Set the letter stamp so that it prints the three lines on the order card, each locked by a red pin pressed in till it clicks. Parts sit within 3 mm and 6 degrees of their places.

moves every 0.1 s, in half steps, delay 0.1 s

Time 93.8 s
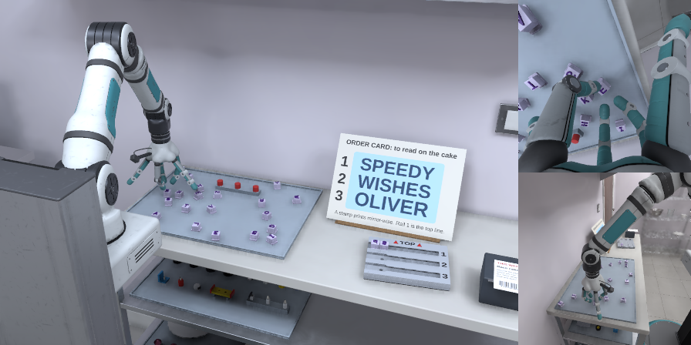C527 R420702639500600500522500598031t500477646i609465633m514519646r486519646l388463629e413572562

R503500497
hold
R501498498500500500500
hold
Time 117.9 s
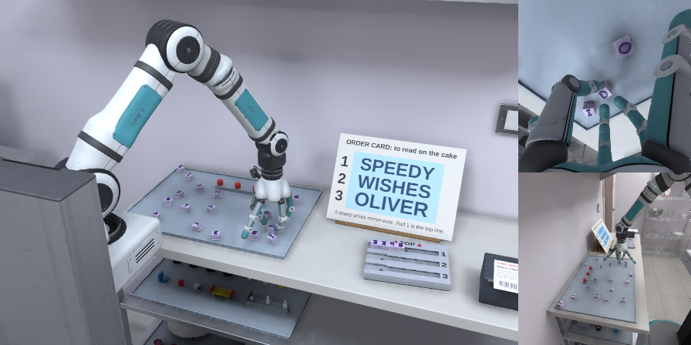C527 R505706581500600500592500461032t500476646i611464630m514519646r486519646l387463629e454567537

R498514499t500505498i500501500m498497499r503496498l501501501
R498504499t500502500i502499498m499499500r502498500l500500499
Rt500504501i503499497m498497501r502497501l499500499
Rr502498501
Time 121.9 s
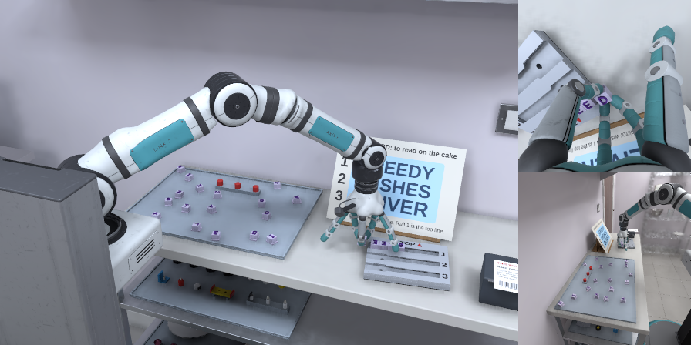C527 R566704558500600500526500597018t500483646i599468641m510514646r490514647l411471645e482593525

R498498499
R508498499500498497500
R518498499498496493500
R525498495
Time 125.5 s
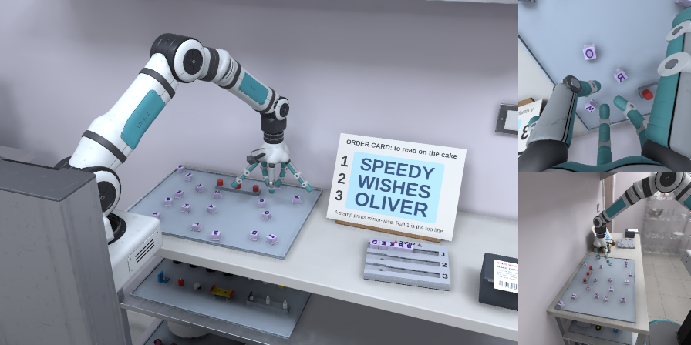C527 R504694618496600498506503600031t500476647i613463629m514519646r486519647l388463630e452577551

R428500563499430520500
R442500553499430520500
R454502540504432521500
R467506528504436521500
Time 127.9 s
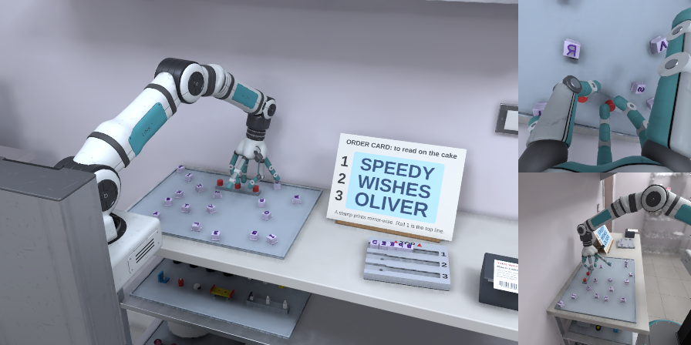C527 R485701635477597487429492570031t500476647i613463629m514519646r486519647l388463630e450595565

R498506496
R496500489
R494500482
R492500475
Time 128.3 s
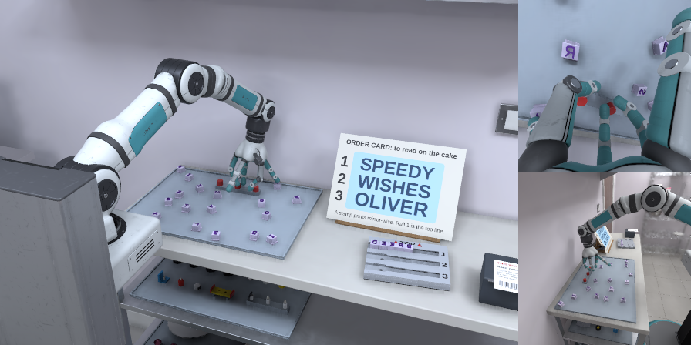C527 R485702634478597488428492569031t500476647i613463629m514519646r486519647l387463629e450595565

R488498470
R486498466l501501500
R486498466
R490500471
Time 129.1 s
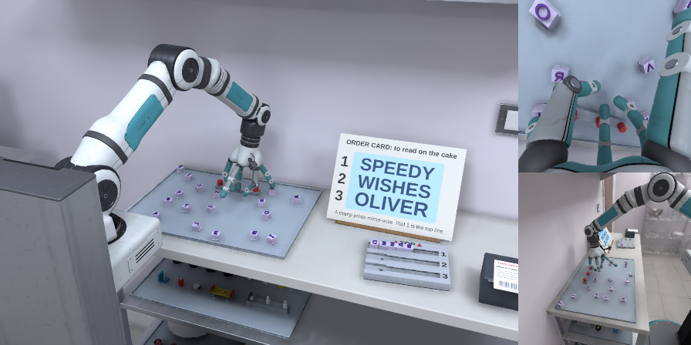C527 R481701624478597488428492569031t500476647i613463629m514519646r486519647l388464629e448585560

R500482497l499500500
R500488497l499500499
hold
R501498498
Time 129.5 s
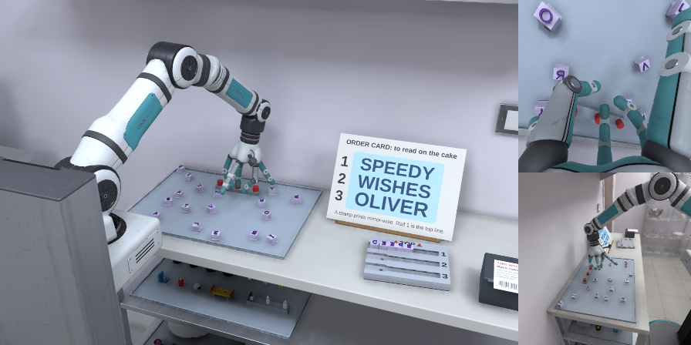C527 R481698624477597488429492569031t500476647i613463629m514519646r486519647l388464630e448584559

Rl498499498
R501498498l498499498
R506498502501504498500
R515498507501510496500l496499496
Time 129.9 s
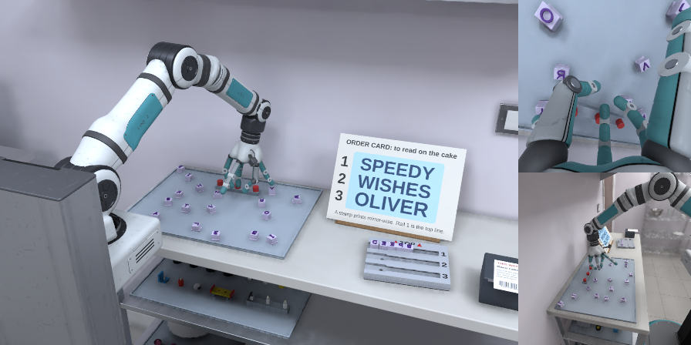C527 R481698624477597488429492570031t500476647i613463629m514519646r486519647l390464632e448584560

R539498519499526489500l496499496
R560498531498542483500
R574498539501554480500
R575498540503560477500
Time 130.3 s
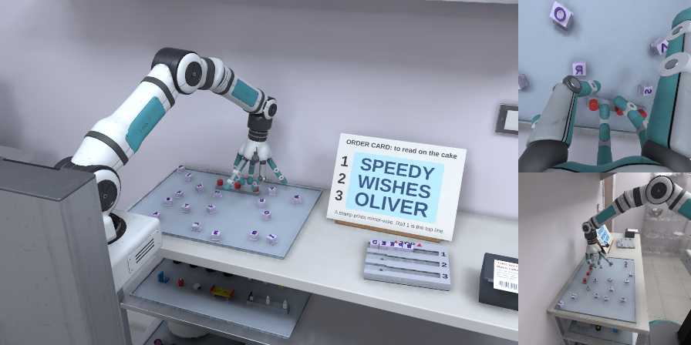C527 R491698630484598491446499584031t500476647i613463629m514519646r486519647l390465632e450587561

R566502536503562477500
R551508529505558481500
R535514518507544485500
R519516508506528489500
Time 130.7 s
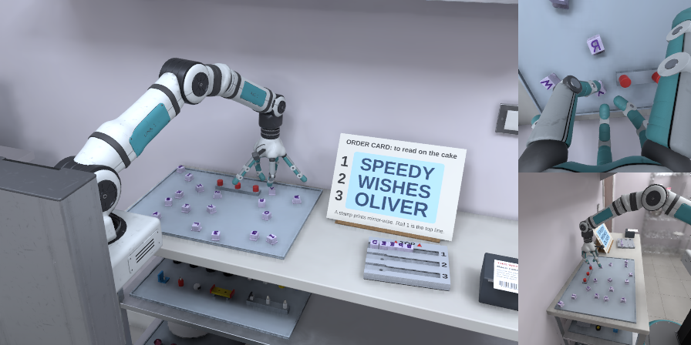C527 R504700638496600498487501599031t500476647i613463629m514519646r486519647l390465632e453594563

R509512502502514494500
R502506501
R498502499
hold
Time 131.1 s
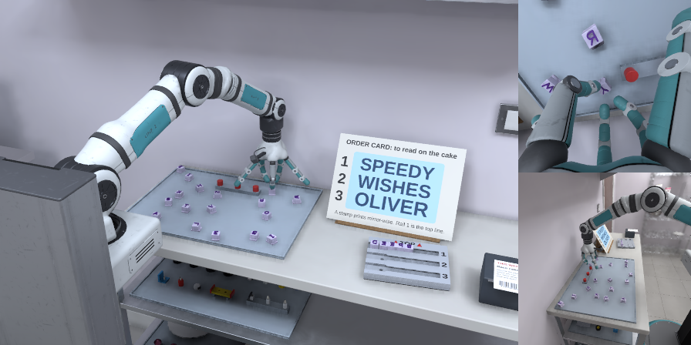C527 R506702639500600500497500600031t500476647i613463629m514519646r486519647l390465632e453596563

R500498497
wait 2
R500504497500502500500
R499510494
R499520494
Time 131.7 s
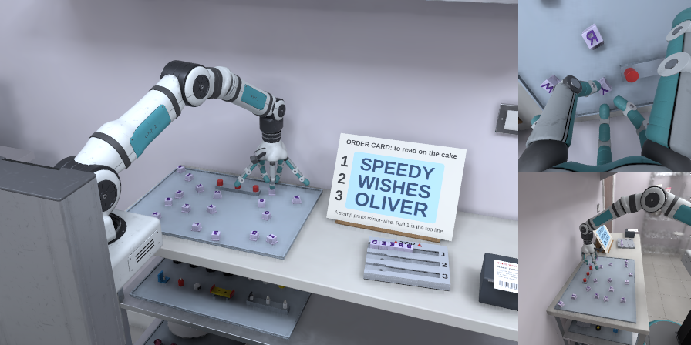C527 R506703639500600500497500600031t500476647i613463629m514519646r486519647l390465632e454596563

R501528496t500502500m500499500r501499500l497499497
R501524498t500503499r501498499
R500514497t500506497i497501502m497496498r503496498l499499499
R498504499t500503500i500501500m499498500r502498500l497499497
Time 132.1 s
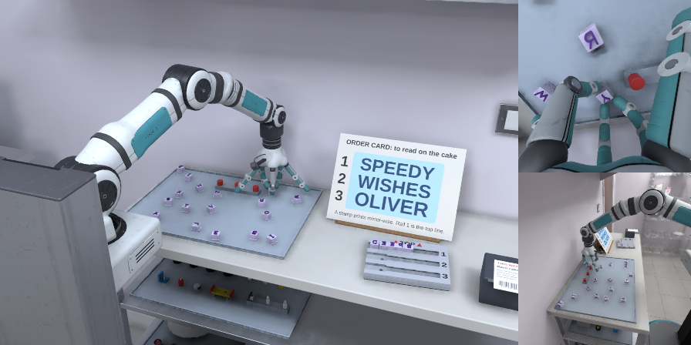C527 R507708638500600500497500600029t500478647i613463629m514519646r486519646l390465632e454599564

Rt500503501i501500499m498497501r502497501
R500498497
Rt500504500m497497500r503496500
Rt500502499m499499499r501499499
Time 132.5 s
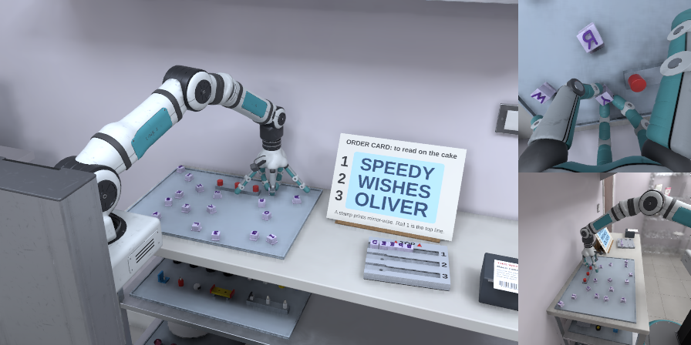C527 R506709638500600500497500600023t500482647i612464629m512516647r488516647l390464632e454599564

Rt500507497i498501502m497495497r503495497l499500499
Rt500511493i494502505m494491494r506491494l502501502
R498496499t500514492m493489494r507489494l505501504
R498488499i494502505m494490494l506502505
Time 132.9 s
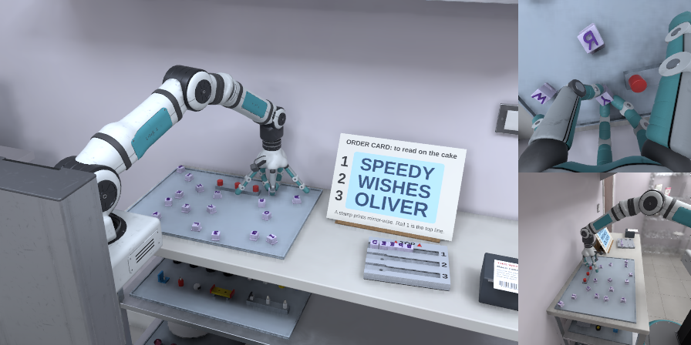C527 R506709638500600500497500600019t500484646i609465632m510515646r490515646l392465633e454599564

R499476494i494502505r506489494l506502505
R500456477500504500500i494502505l505502504
R502442456500510500500i494502504
R512452425500514500500i493502504
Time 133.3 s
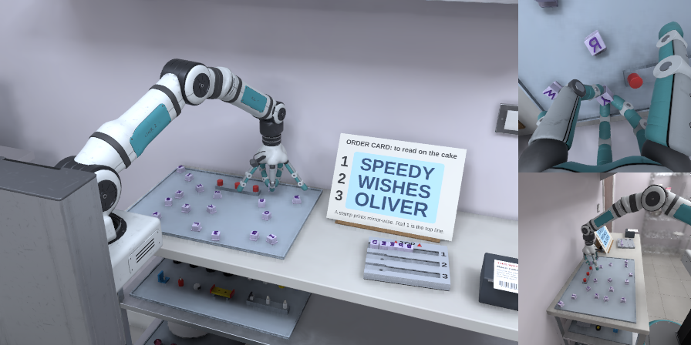C527 R507703635500600500500500600019t500484646i602467638m510515646r490515646l398467639e454595562

R524474401500518500500i493502504l502500501
R545490390500522500500i493502504
R562494391500522500500i493502504m494489494
R572498391499520502500i494502503l502501501
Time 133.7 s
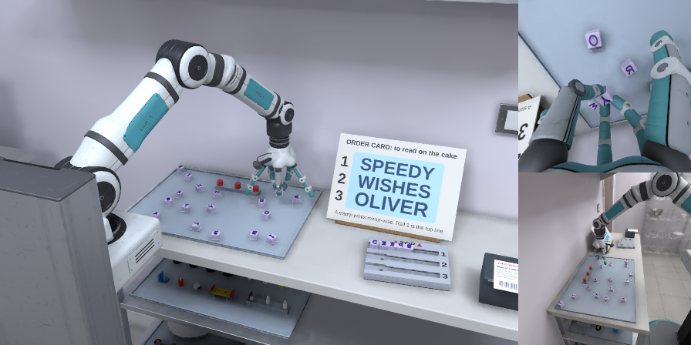C527 R514698614500600501514499599019t500484646i594470643m510515646r490515646l401468640e455581552

R577498392499518502500l503501502
R583498395500514500500
R584500396m495489494l503501502
R586500400498502499500
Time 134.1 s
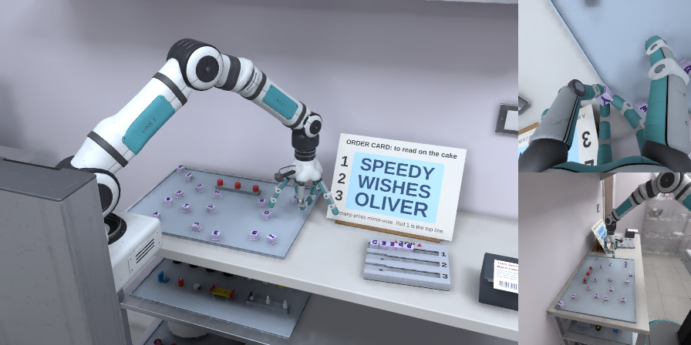C527 R531698592499600501525499597019t500484646i590471645m510515646r490515646l403469642e463578541

R589498402
R589496410
R584498416
R575498427
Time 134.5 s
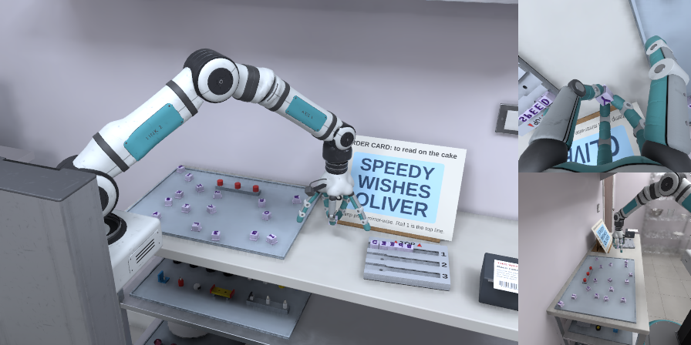C527 R550698572499600500526500597019t500484646i590471645m510515646r490515646l405469643e472582532

R563500438
R548504454
R535510469
R521520481r505488494
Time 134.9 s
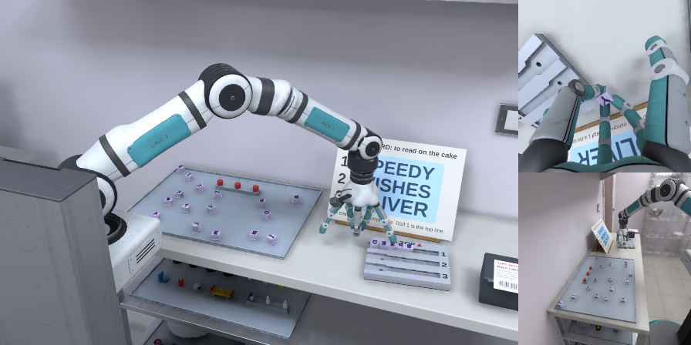C527 R563699560499600500526500597019t500484646i589471645m510515646r490515646l405469643e479589526

R510526490
R504520495
R500508497
R497502497
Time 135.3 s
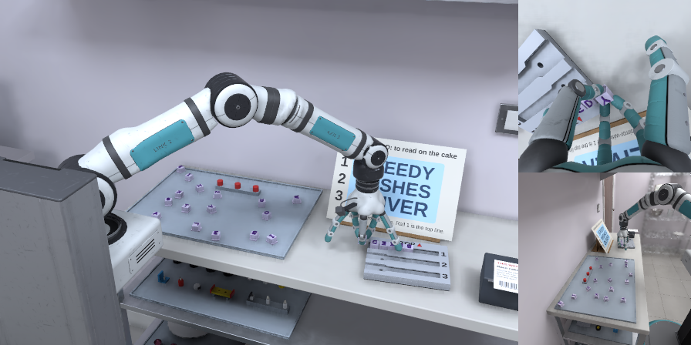C527 R566704558500600500526500597018t500484646i589471645m510515646r490514646l405469643e482594525

hold
R497498500
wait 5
R496496499
hold
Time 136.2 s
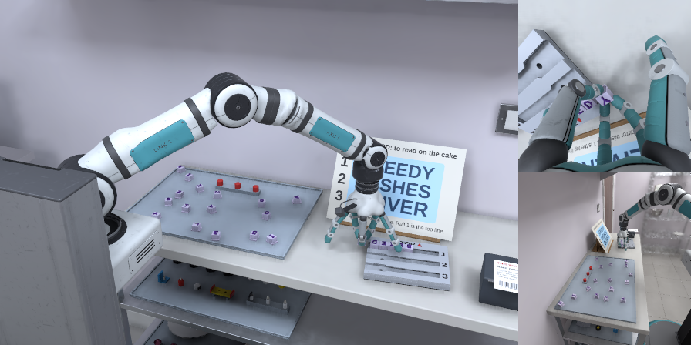C527 R566704558500600500526500597018t500484646i589471645m510515646r490514646l405469643e482594525

R497498500
R497498500m496489494r504488493
hold
R498496499
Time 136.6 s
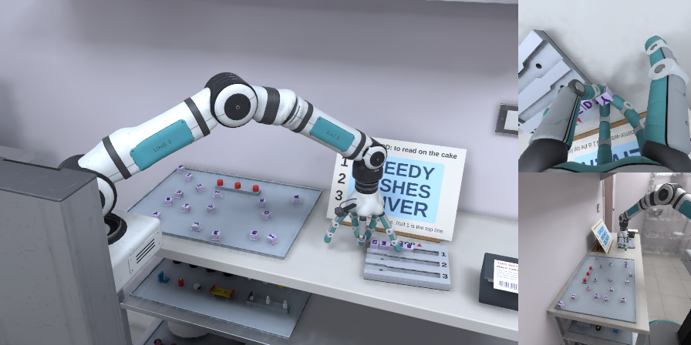C527 R566704558500600500526500597018t500484646i589471645m510515646r490514646l405469643e482593525

R510496498498498496500
R522494495498496493500
R526496493499498494500
R529498490
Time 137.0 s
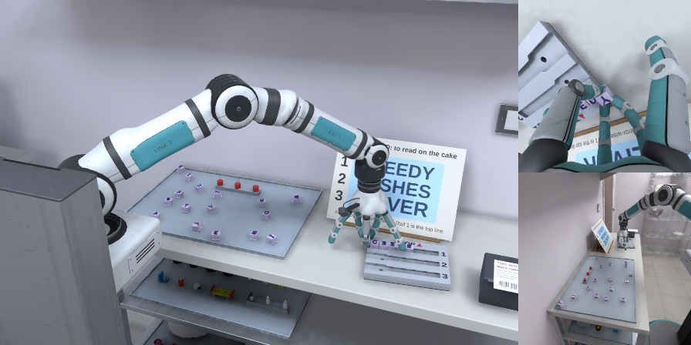C527 R569704557503600499524500597018t500484646i589471645m510515646r490514646l405469643e482595525

R529498490
R526498490t500510495m497491496r503491496
R509504495502500501500t500503499m499497499r501497499
R496508499502500504500t500499500m500501500r500501500
